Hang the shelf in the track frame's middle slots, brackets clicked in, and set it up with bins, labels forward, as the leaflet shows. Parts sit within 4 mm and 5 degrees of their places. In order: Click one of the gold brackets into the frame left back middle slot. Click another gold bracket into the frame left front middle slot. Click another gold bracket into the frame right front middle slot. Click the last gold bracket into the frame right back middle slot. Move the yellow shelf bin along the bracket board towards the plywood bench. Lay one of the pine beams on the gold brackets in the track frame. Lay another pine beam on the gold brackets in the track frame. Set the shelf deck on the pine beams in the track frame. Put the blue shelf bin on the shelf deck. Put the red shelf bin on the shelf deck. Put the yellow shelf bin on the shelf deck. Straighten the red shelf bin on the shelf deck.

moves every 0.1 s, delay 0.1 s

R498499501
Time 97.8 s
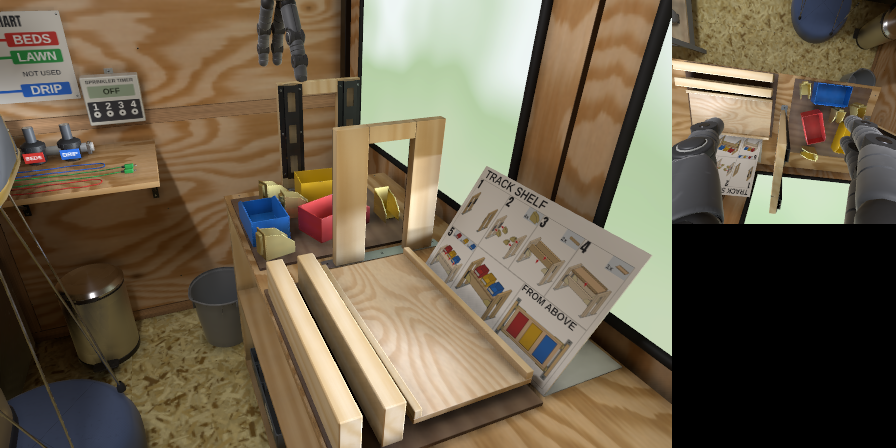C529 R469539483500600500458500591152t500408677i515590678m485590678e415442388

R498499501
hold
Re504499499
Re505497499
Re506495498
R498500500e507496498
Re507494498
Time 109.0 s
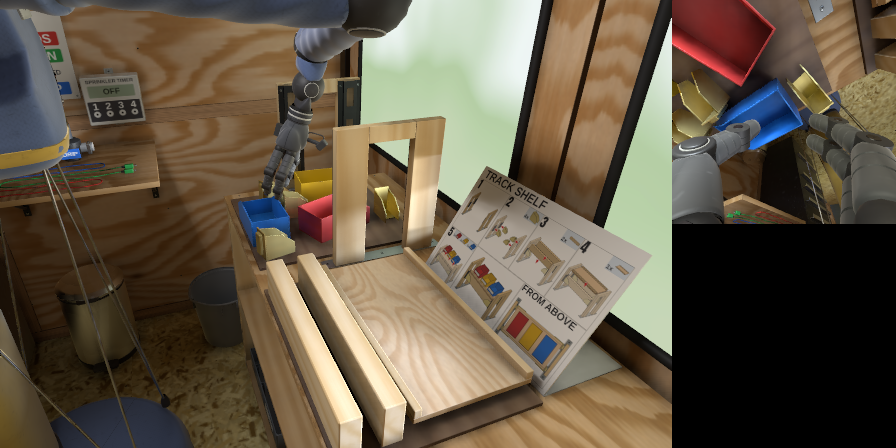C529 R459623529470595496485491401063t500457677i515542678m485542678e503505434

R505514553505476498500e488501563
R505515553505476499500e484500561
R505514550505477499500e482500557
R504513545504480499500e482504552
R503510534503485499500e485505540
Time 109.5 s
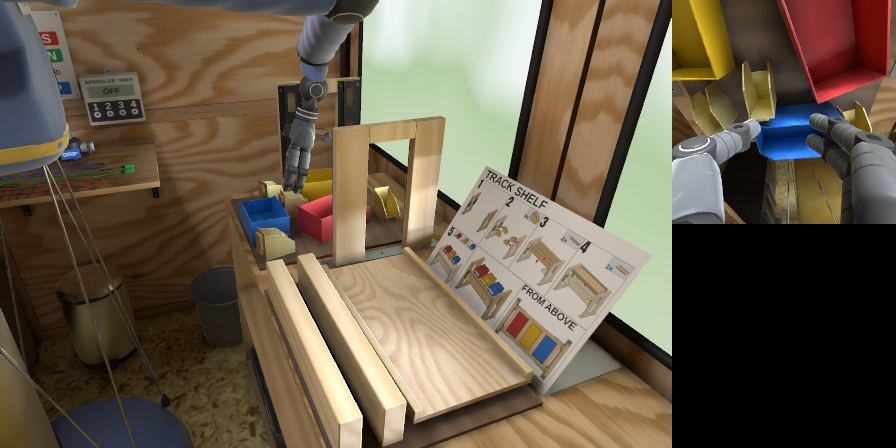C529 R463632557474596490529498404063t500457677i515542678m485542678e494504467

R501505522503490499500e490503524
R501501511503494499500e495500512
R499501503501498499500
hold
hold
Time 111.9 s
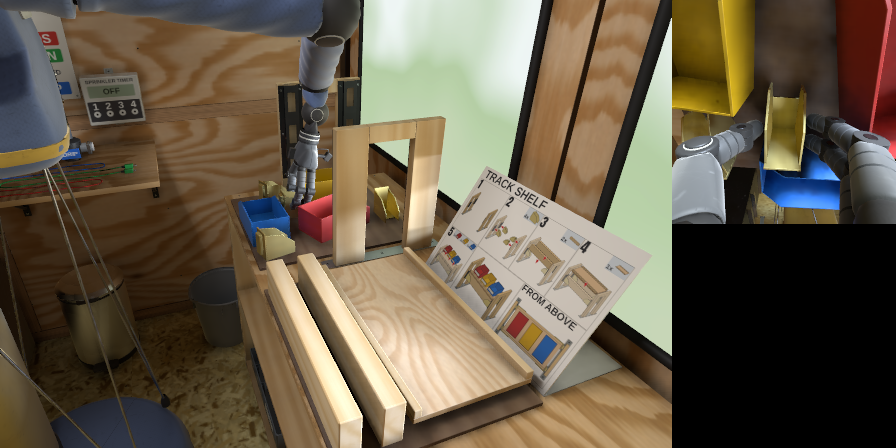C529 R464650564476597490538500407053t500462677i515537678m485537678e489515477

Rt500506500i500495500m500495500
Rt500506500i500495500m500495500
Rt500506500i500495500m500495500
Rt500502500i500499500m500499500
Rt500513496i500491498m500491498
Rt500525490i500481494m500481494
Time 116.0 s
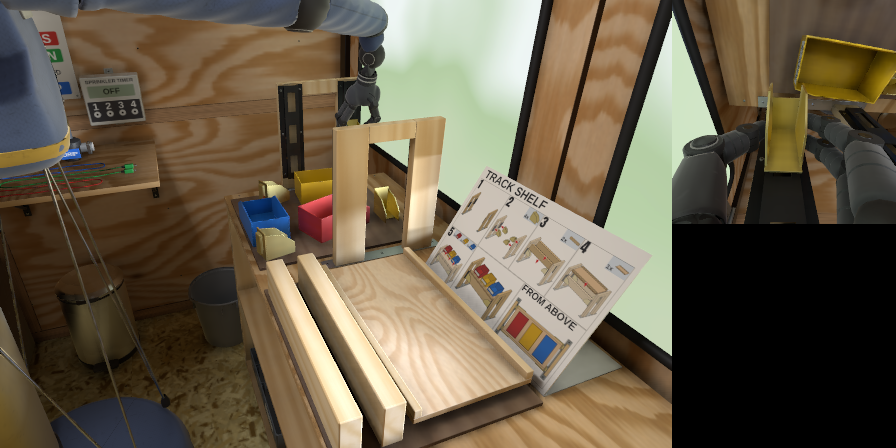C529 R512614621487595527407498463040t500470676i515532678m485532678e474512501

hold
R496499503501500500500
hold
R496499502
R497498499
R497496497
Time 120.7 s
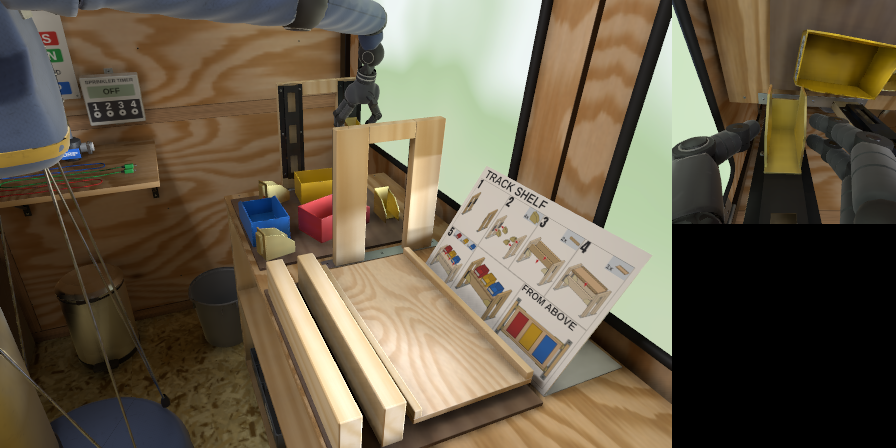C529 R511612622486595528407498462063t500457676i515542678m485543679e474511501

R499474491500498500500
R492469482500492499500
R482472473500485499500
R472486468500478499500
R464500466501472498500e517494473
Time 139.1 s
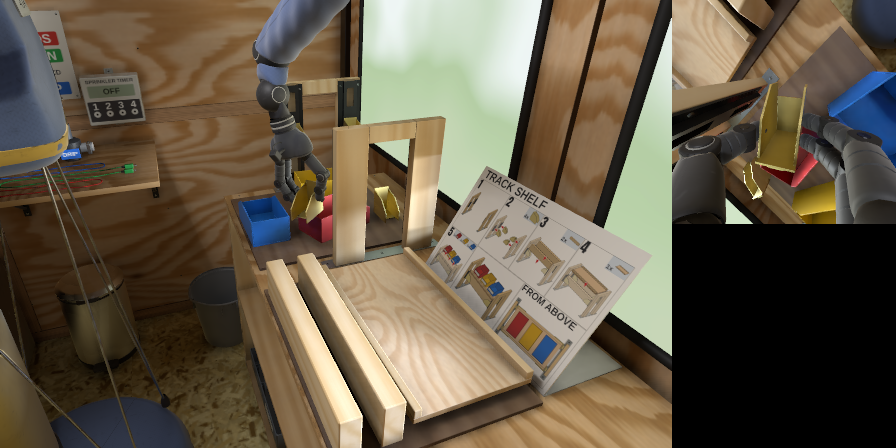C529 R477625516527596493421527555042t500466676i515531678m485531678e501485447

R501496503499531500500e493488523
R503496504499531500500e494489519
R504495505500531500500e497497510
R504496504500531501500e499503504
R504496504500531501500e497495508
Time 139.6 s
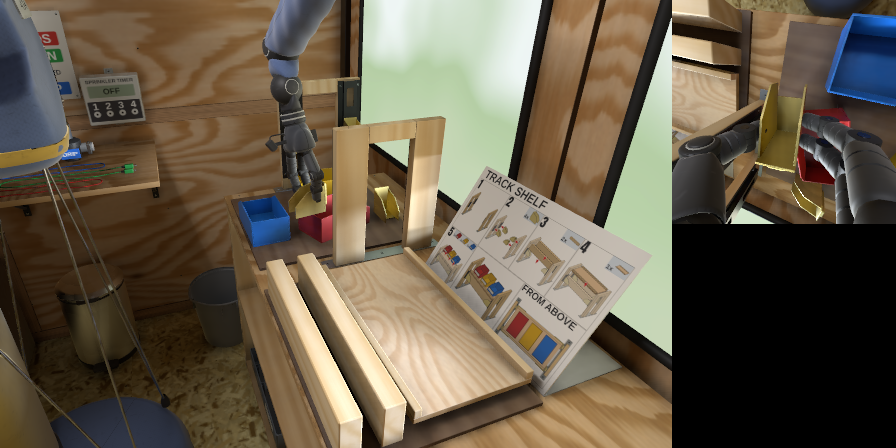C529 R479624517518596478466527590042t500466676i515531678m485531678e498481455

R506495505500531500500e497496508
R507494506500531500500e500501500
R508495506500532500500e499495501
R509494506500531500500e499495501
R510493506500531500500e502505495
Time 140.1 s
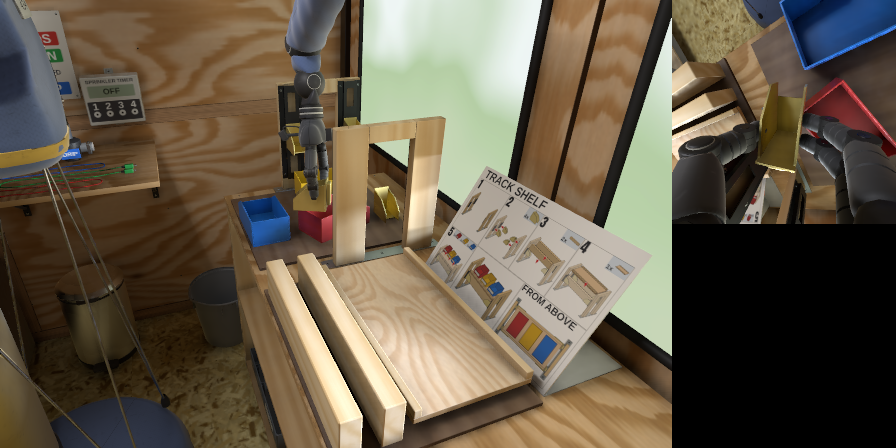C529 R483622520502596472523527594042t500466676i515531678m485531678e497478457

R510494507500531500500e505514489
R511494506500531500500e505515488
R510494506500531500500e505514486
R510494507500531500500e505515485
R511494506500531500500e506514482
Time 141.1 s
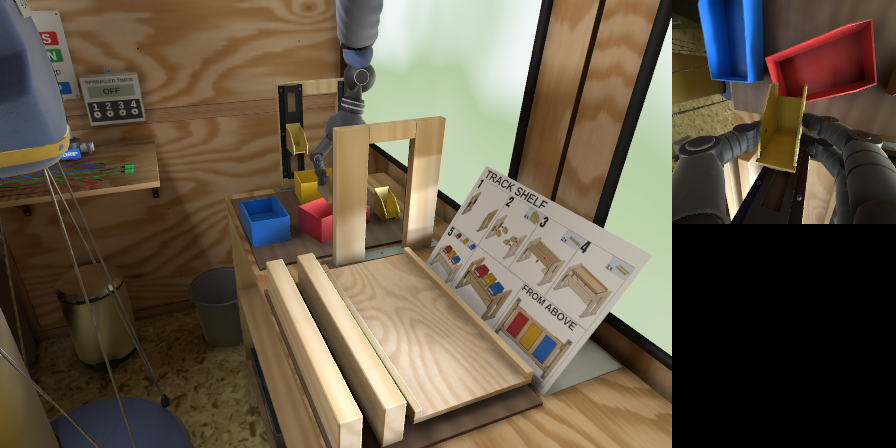C529 R495618523477596483590527533042t500466676i515531678m485531678e502488440

R499498498500500500500e500500500
R498498501e500501502
hold
Ri500472490
hold
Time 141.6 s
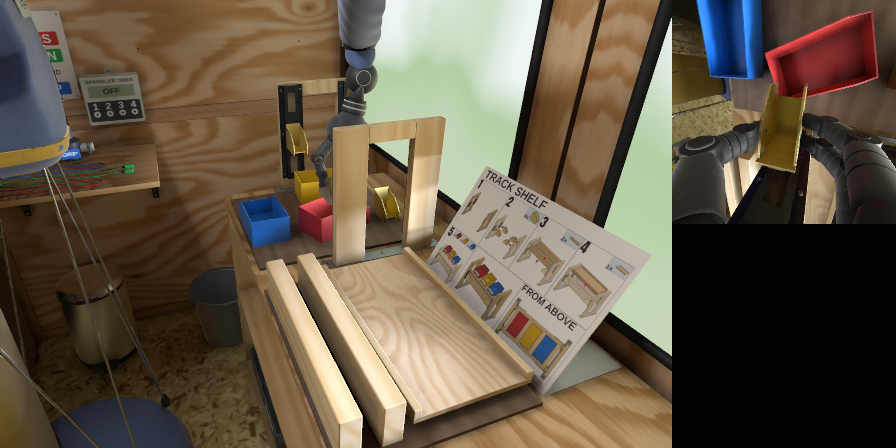C529 R495618522477596483590527533042t500466676i515531678m485531678e502488439

hold
hold
R501493496500500498500
R504488491500500496500
R504486488500499496500
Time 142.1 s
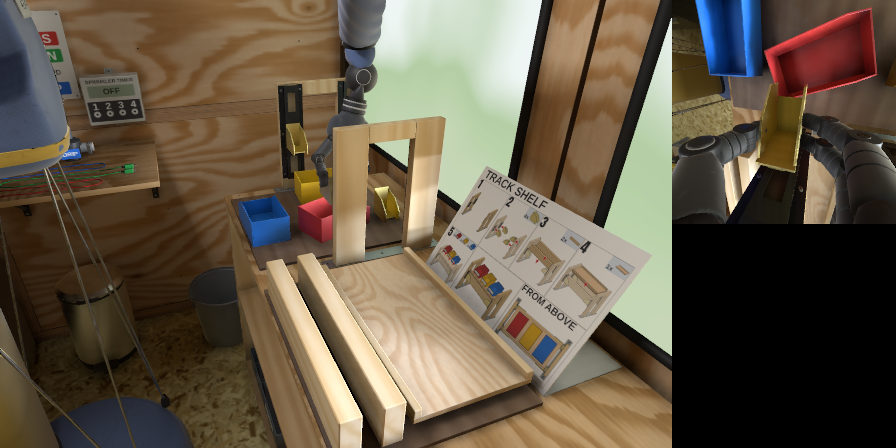C529 R496616520480597484591525533042t500466676i515531678m485531678e503486436

R503488488500499497500
R503492490500500498500
R503496492500500499500
R503497493
R502498493
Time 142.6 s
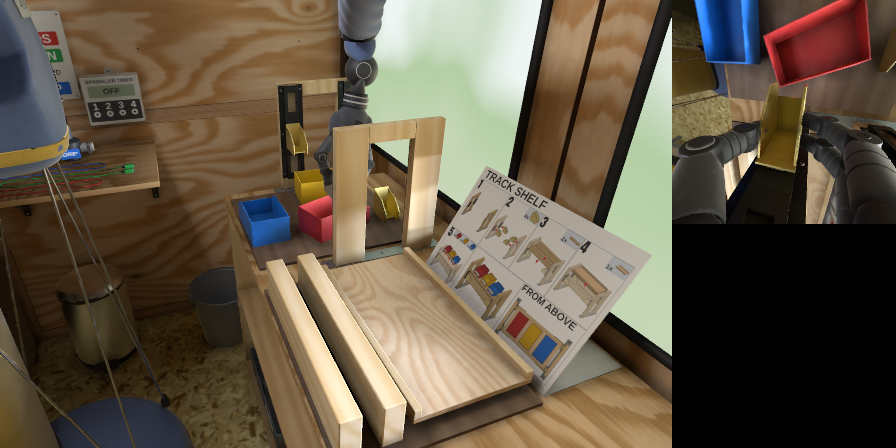C529 R499614514483597484592522534042t500466676i515531678m485531678e503483431

hold
hold
hold
hold
R499497498
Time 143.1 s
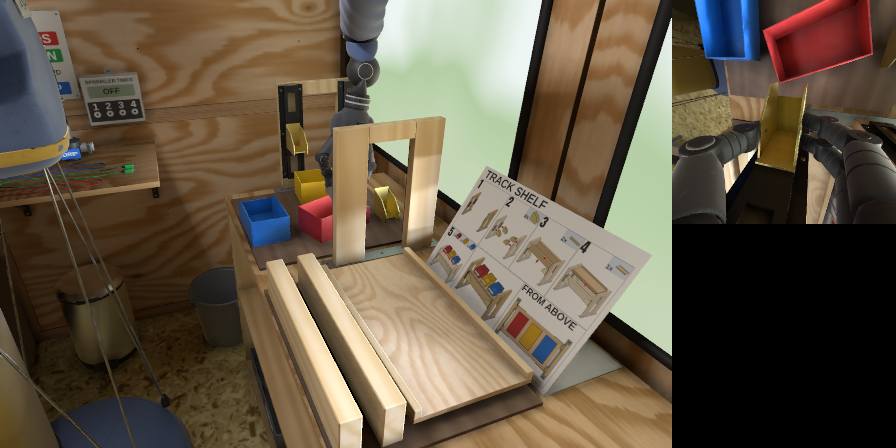C529 R499614513483597484592522534042t500466676i515531678m485531678e503483429

R500497495
R501497493
R502498491
R502498491e500498498
Rt500532488i500474491m500473491
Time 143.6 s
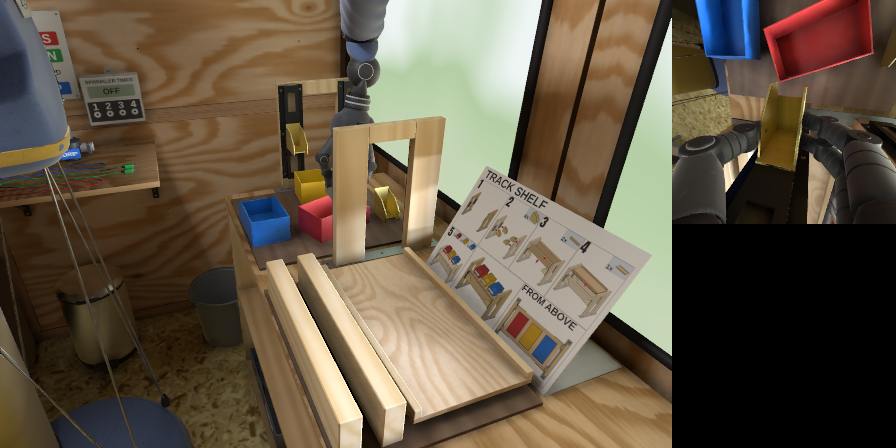C529 R499614512483597485591522534042t500466676i515531678m485531678e504483428

hold
hold
R501497496
R499497499
R498497501
R498497503
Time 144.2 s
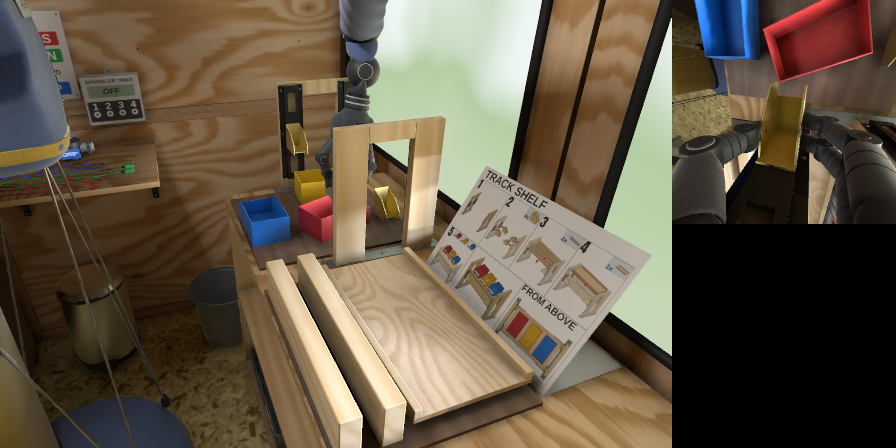C529 R499614512483597484592521534042t500466676i515531678m485531678e503483428

R498497503
hold
hold
R498498501t500517495i500486496m500486496
R499498500t500501500i500499500m500499500
Rt500498500i500501500m500501500
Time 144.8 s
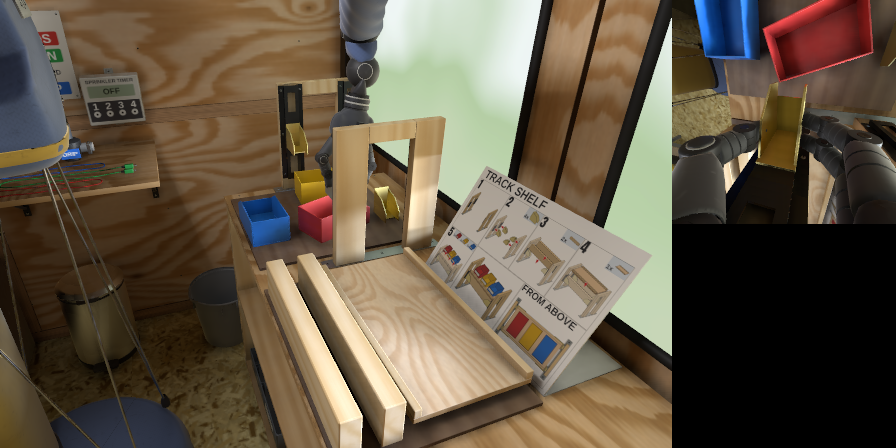C529 R499614512483597484592521534044t500465676i515531678m485531678e503483429

Rt500498500i500503500m500503500
Rt500497500i500504500m500504500
Rt500493500i500510500m500510500
Rt500490500
Rt500494501
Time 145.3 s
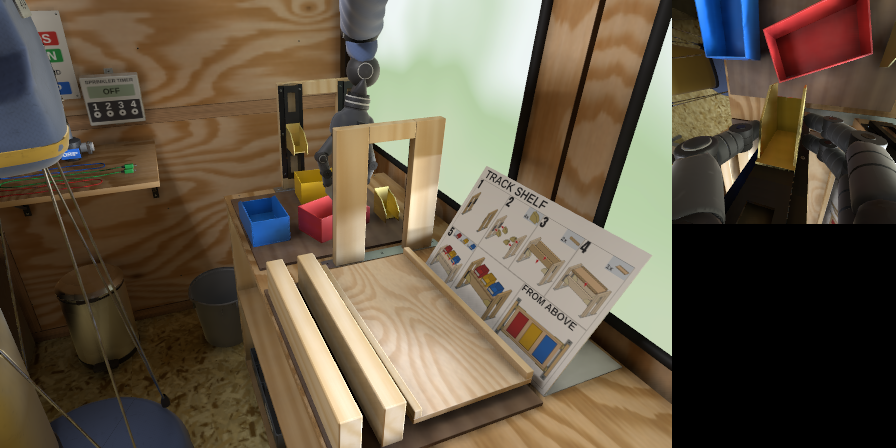C529 R499613513483597484592522534060t500458676i515540678m485540679e503483430

Rt500498501
R498497501
R497487504t500501500
R496475508500499499500e497479508
R500471515500491499500e493464522
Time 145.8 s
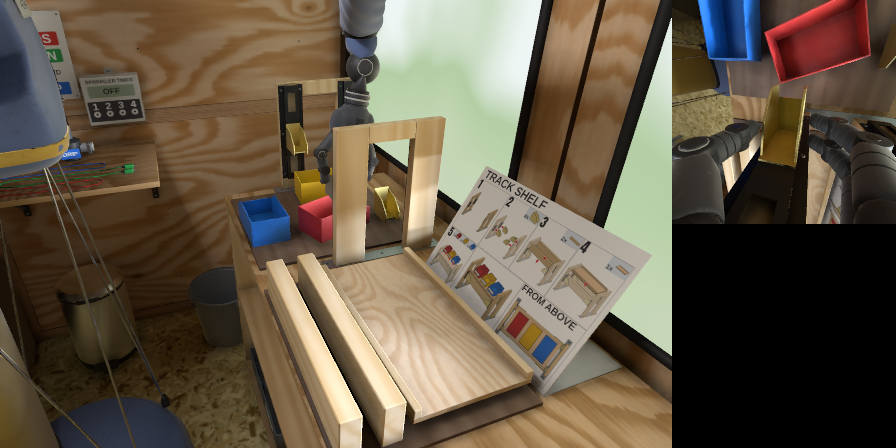C529 R499609514484597484591521534064t500456677i515542678m485542678e503478431

R505475520500482498500e491468532
R510486522500475497500e491480534
R514498520500471496500e491489534
R515504519501470496500e492494530
R515504518502470496500e493494524
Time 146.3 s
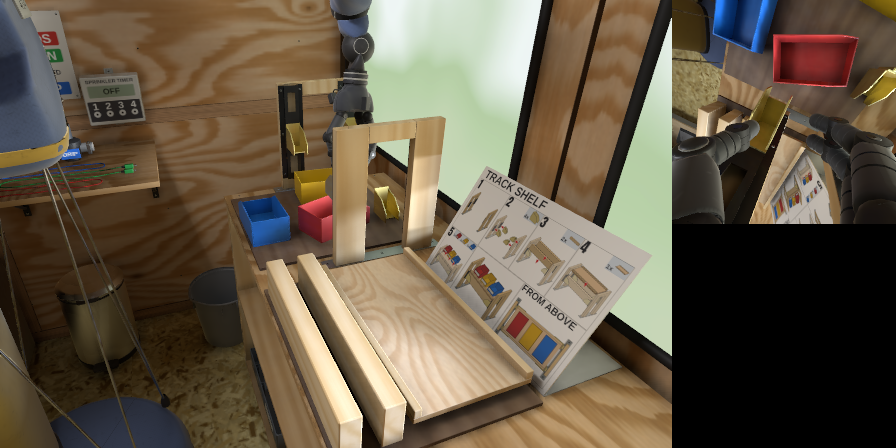C529 R506603525497598480567517572064t500456677i515542678m485542678e498467447

R513503517502470496500e496500515
R511504515503471496500e498502509
R509505514503471497500
R508504513503470497500
R506505512504470497500
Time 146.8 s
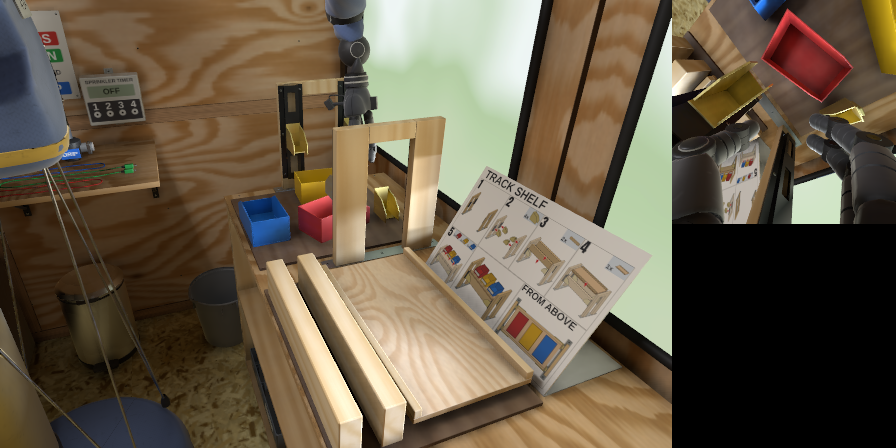C529 R513606533512598487519511598064t500456677i515543678m485542678e496465453

R505505511504470497500e503503491
R504505509504470498500e505506486
R503506508504470499500e509517478
R503506508504471499500e513531469
R504507508505471500500e511528471
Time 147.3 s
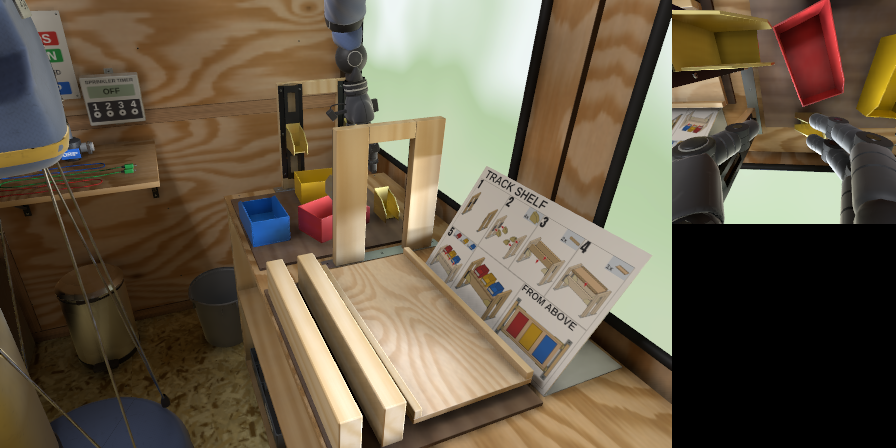C529 R516610539518598502463505593064t500456677i515543678m485542678e500471444

R506508509505471500500e506514480
R506508511504470500500e503507488
R506509512504470501500e502506493
R508510513504470502500
R510512514504470502500
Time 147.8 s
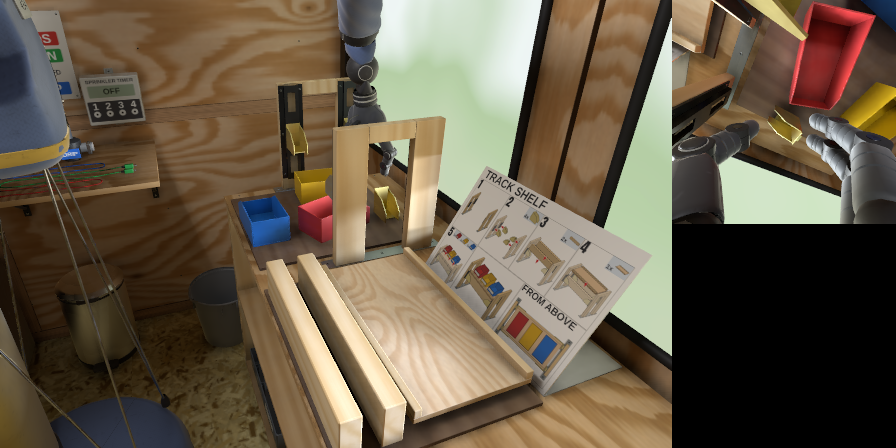C529 R520616545510598517419498558064t500456677i515543678m485542678e501474438

R511514514504470503500e502519502
R513515514504471503500e502527505
R514516516503471503500e500526513
R514517517503470503500e498528521
R514518519502470503500e496529531
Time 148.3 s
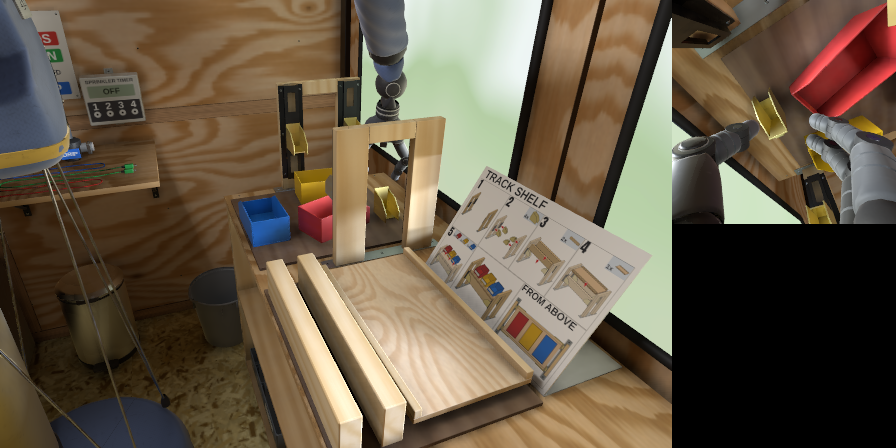C529 R528625554492597524401491505064t500456677i515543678m485542678e501485444

R514517518502473503500e491525539
R511516517501477502500e489529539
R508510511501484501500
R504506507501490501500
R502501502501495500500
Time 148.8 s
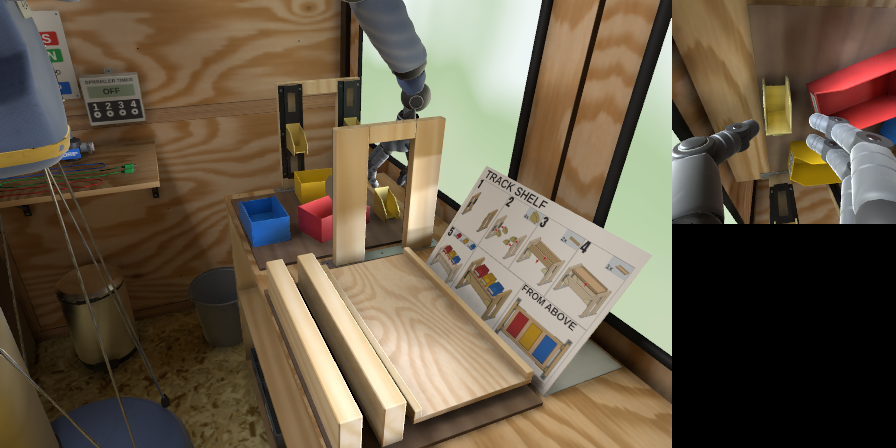C529 R534632561479596520406486468064t500456677i515543678m485542678e497496460

R499499501
hold
hold
hold
R499508501500498500500
R499517501500497500500e495522513
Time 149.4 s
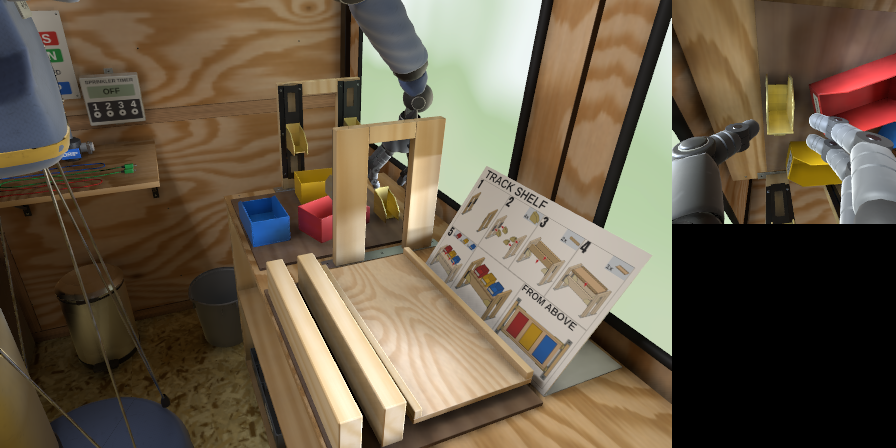C529 R534633561479596520407487466064t500456677i515543678m485542678e497497461

R498522501500497499500e495529511
R499523500500498499500e494528510
R498523500
R498522499t500504500i500496500m500495500
R499515499t500505500i500495500
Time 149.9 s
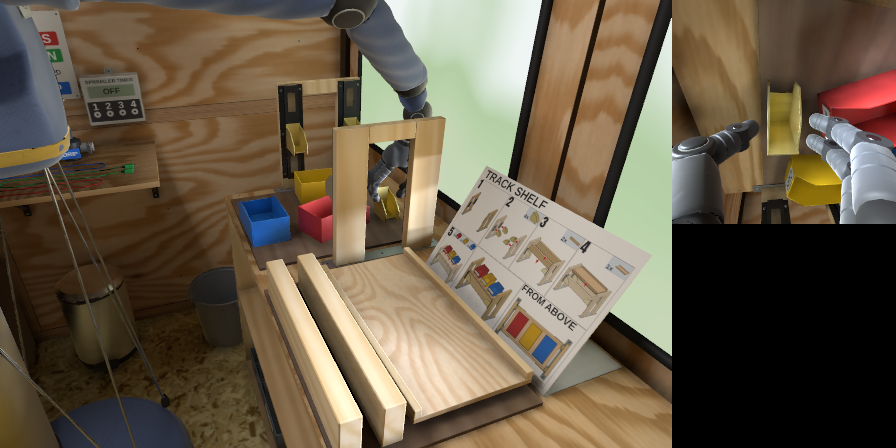C529 R534646562478596519408487462064t500456677i515543678m485542678e495508465

R498509500t500505500i500495500m500494500
R499503500t500505500i500495500m500494500
Rt500506500i500495500m500494500
Ri500495500m500494500
Rt500506500i500494500m500494500
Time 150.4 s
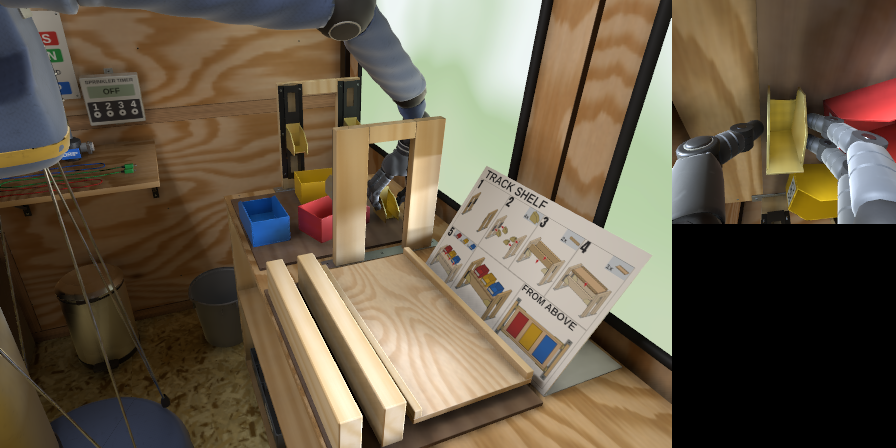C529 R535650561479596519408487462049t500464677i515535678m485534679e494511465

Rt500506500i500494500m500499500
Rt500501500i500499500m500498500
Rt500512496i500491497m500489497
Rt500524491i500481494m500479493
R498496500t500533486i500474491m500472490
R498484500
R499471500500502500500t500533487i500475492m500473491
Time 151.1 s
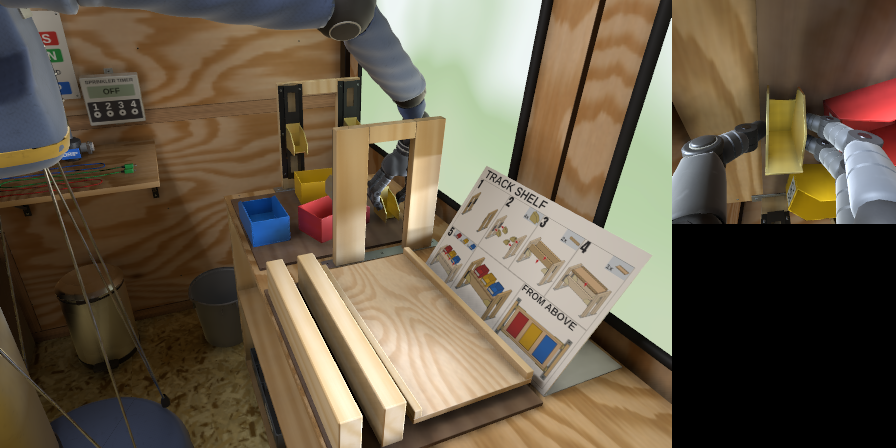C529 R534649561479596519408487462040t500468676i515531678m485531678e495509464

R500465498500510500500t500532487
R499467496500520500500
R500477494500526500500
R501486494500529500500
R500492494500530501500
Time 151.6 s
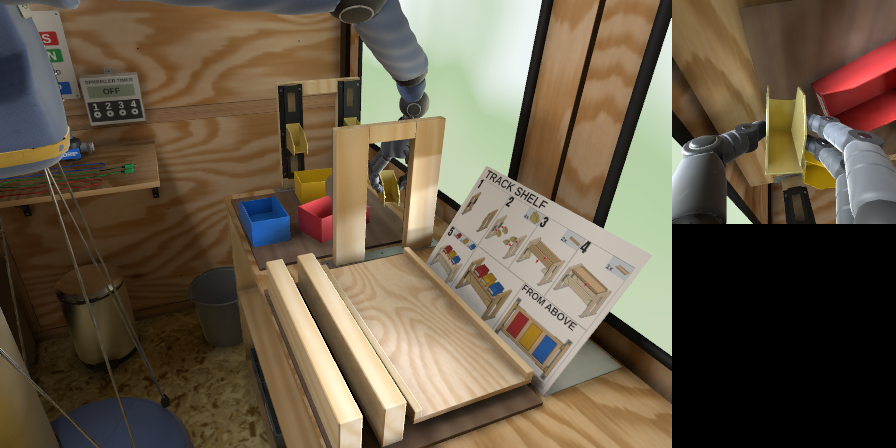C529 R535635560487596525401488493040t500468676i515531678m485531678e500504448

R500491495500530500500e505508477
R499491495500530500500e504507481
R499491495500530500500e502507482
R500491494501530500500e502508484
R499491495501530500500
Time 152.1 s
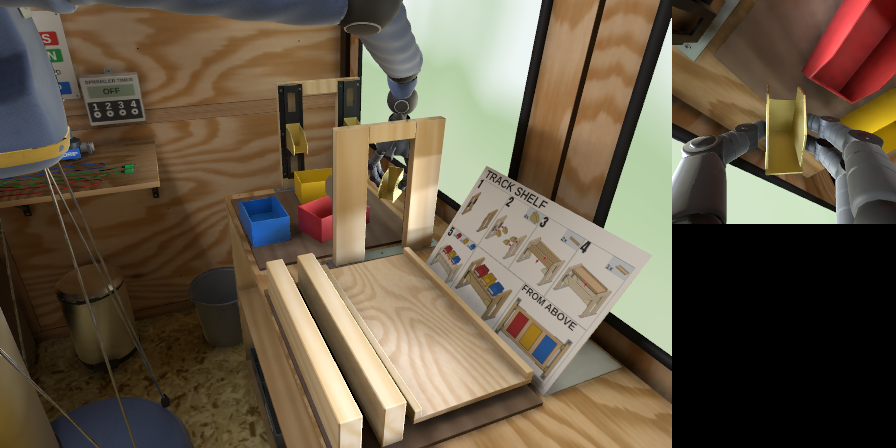C529 R536632557502596529413487548040t500468676i515531678m485531678e502506435

R500491495500530500500
R499492496500530500500
R499492496500530499500
R499491495500530499500e499506506
R500491495500531500500e499503510
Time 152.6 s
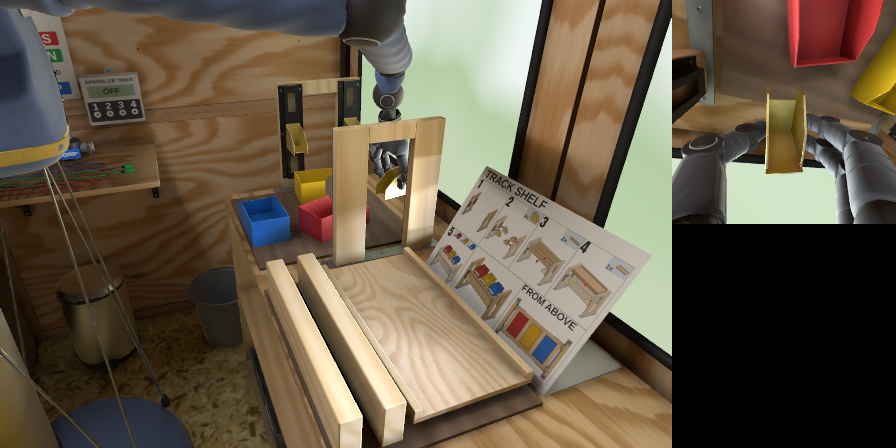C529 R537628554518595524454487588040t500468676i515531678m485531678e502510433

R499491496500530500500
R499491496499530500500
R500490496499530500500
R499491497499530500500
R499492496499531499500
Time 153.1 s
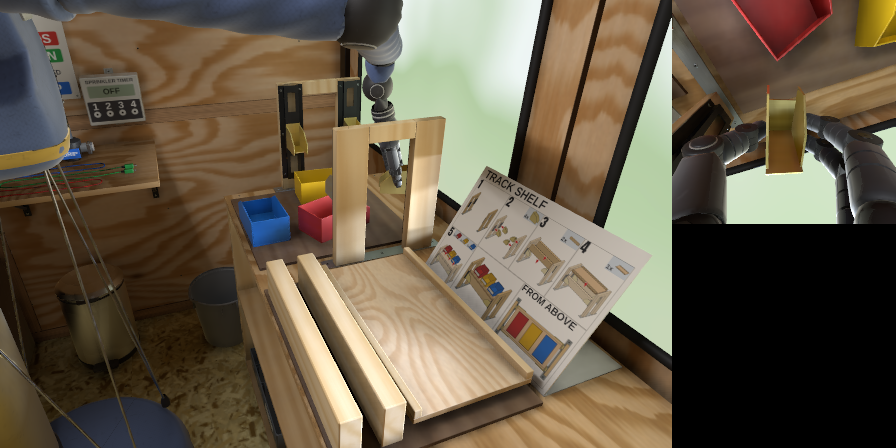C529 R538624551527596511510486599040t500468676i515531678m485531678e501512440

R499492496499531499500e495493526
R499492497500530500500e495480533
R500491498500530500500e494471536
R500491497499530500500e492469537
R500490496499531499500e490470537
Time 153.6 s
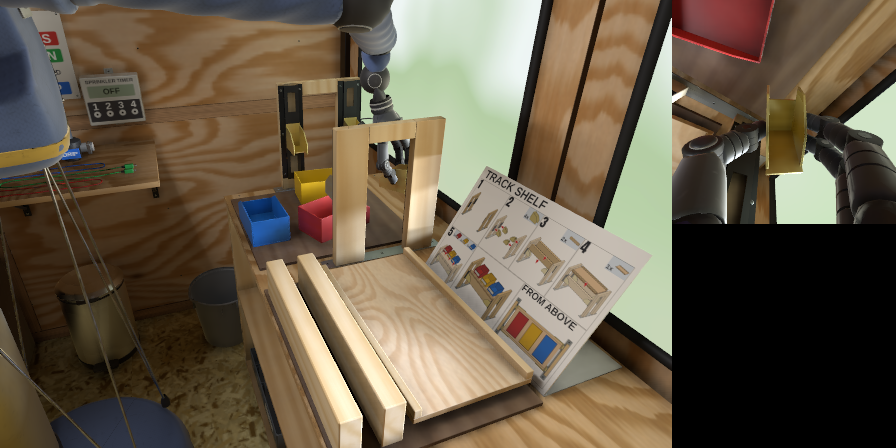C529 R539621548528596494562486577040t500468676i515531678m485531678e499501455

R501490496499530499500e490481532
R502491493500526500500e492492522
R502493489500521500500
R505493488500512500500e498491506
R502500488499504500500
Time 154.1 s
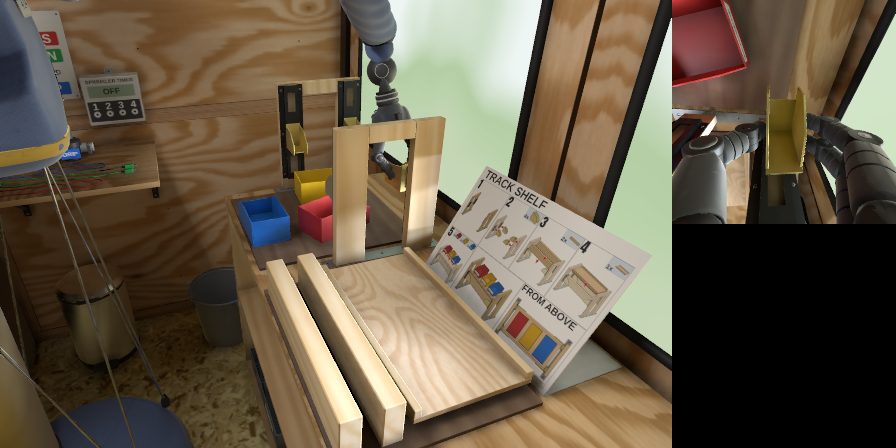C529 R540617544523596482591486540040t500468676i515531678m485531678e496493462

R501496494
hold
hold
hold
hold
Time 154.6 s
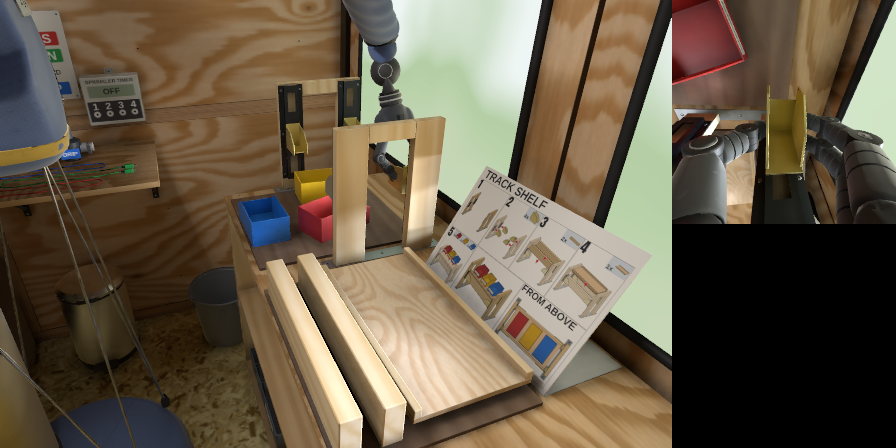C529 R541618541523596481591486538040t500468676i515531678m485531678e497492462

R500493496
R502488491
R503487489
R502489490499500501500
R501492492
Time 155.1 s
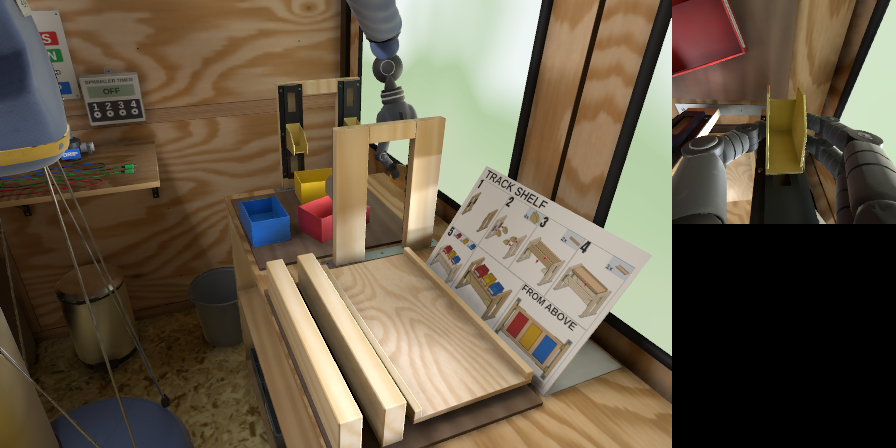C529 R542614538522596481591486539040t500468676i515531678m485531678e498489457

R502496493
R502498493
R501498493
hold
R499497499
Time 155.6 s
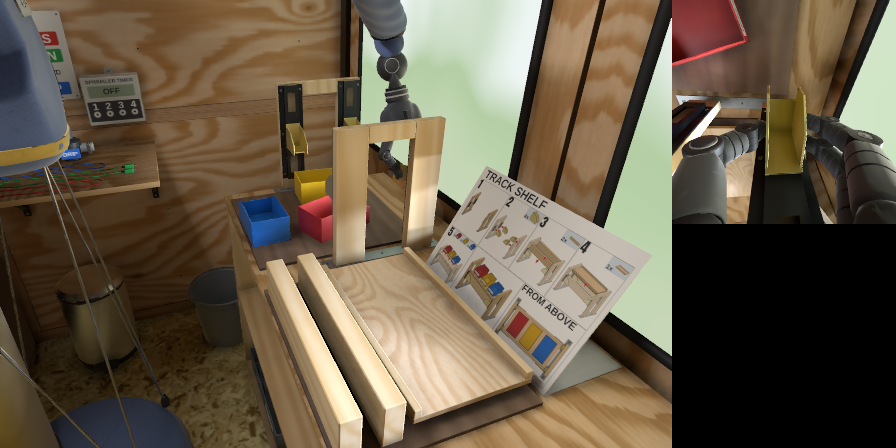C529 R544613534522596481591487539040t500468676i515531678m485531678e499489454

hold
hold
hold
hold
R499498498
R501498495
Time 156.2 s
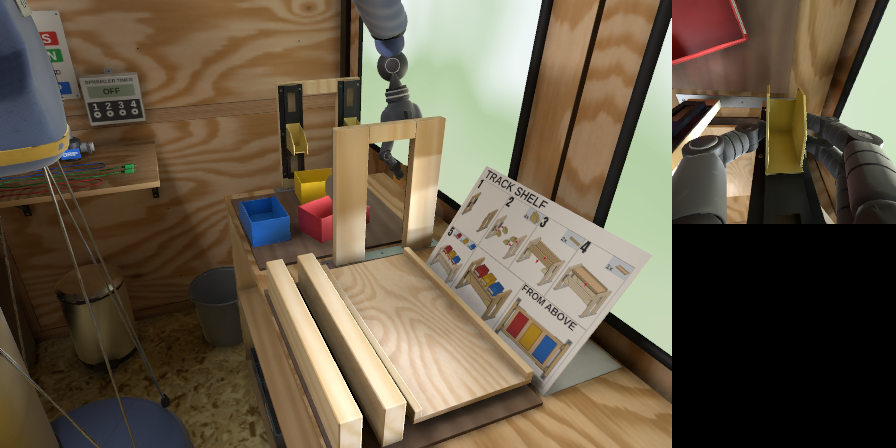C529 R544613533522596481591487539040t500468676i515531678m485531678e499489454

R502498493
R502497491500500499500
R502497491
R502498492
hold
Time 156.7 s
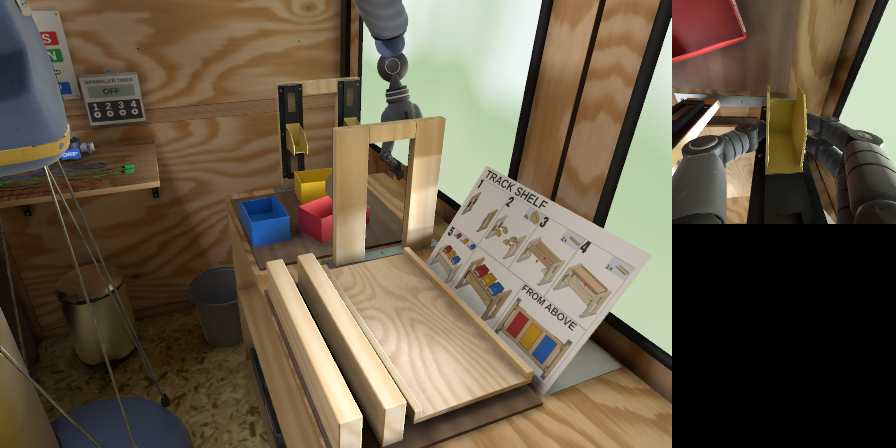C529 R544613533522596482591487539040t500468676i515531678m485531678e500489452

hold
R501497496
R499497499
R498497502
R498497503
hold
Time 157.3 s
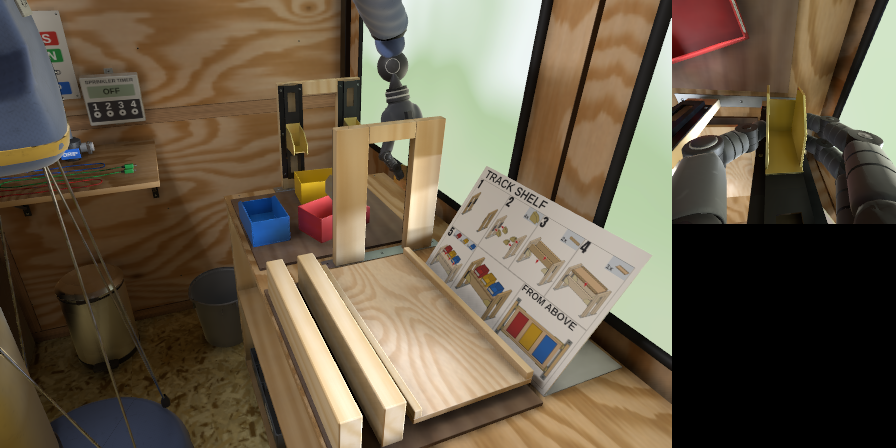C529 R544613533522596481591487538040t500468676i515531678m485531678e499489453

R498497502
Re498499506
hold
hold
R498498501t500525491i500481495m500480494
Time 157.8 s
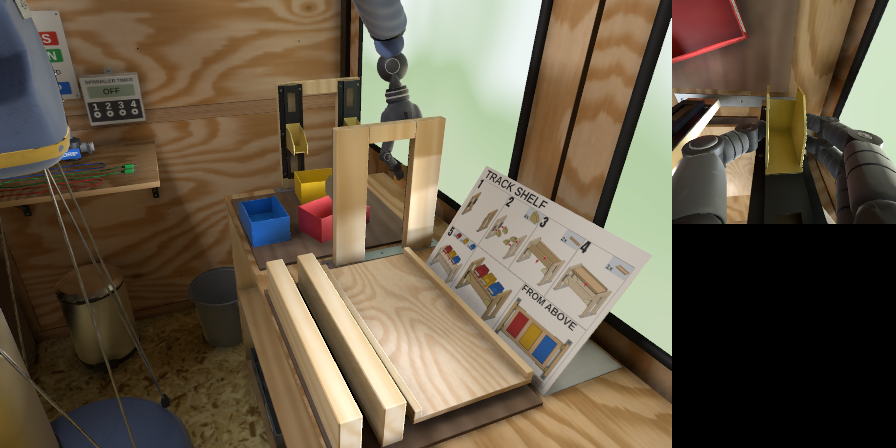C529 R544613533522596481591487538040t500468676i515531678m485531678e499488454

R498498501t500509498i500493499m500493499
Rt500499500i500501500m500501500
R498498501t500498500i500502500m500502500
Rt500497500i500503500m500503500
Rt500497500i500504500m500504500
Rt500490500i500509500m500509500
Rt500491500
Rt500494500
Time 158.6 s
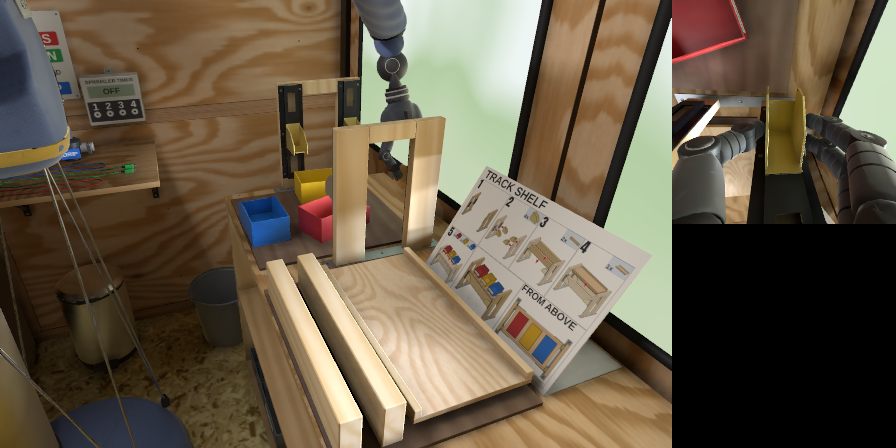C529 R544613533522596481591487539056t500460677i515538678m485538678e499488454

hold
R498492502
R496480506e497486507
R493472511500495500500t500493500i500508500m500508500e495473510
R489472515500485501500t500484500i500516500m500516500e496474505
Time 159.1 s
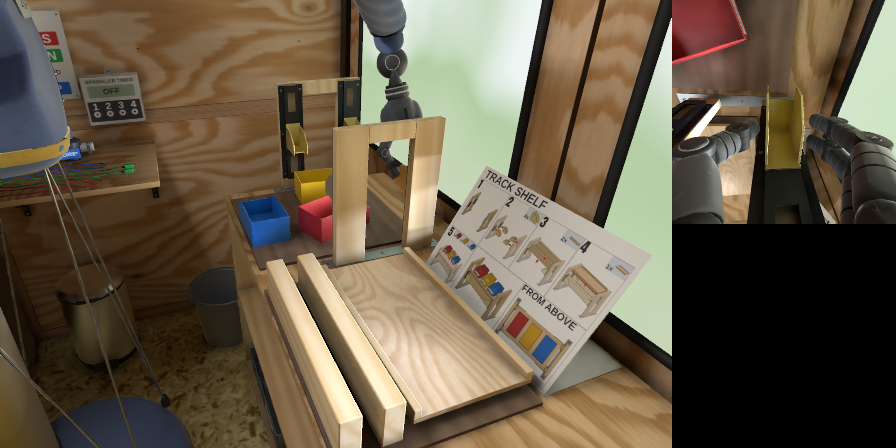C529 R544608535522596481591486540064t500456677i515542678m485542678e498481456

R486480517501477501500t500477500i500523500m500523500e499484499
R486493515501473501500t500477500i500523500m500523500e501492493
R486502514501470502500e501494494
R485505514501470503500
R485504515501470502500
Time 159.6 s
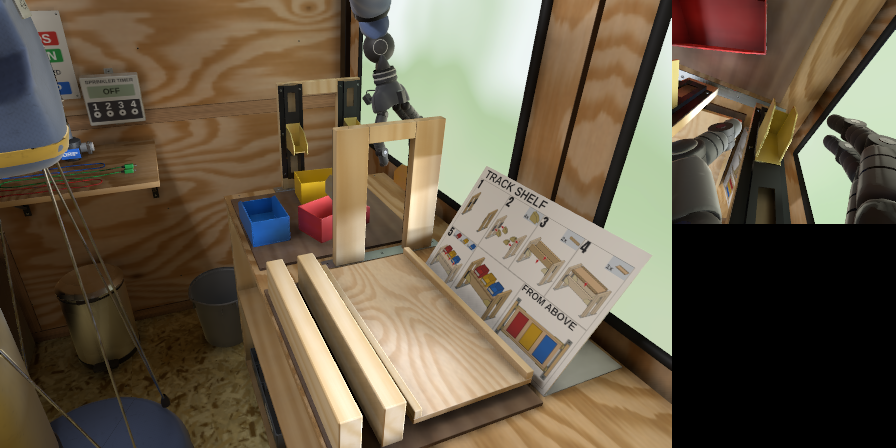C529 R537603543526596493563488577119t500429677i515570678m485570679e498473453

R485504514500469502500
R485504514500469502500e501499496
R485504513501470502500e501498496
R486504513500470502500e500498498
R486504513500470502500e500500500
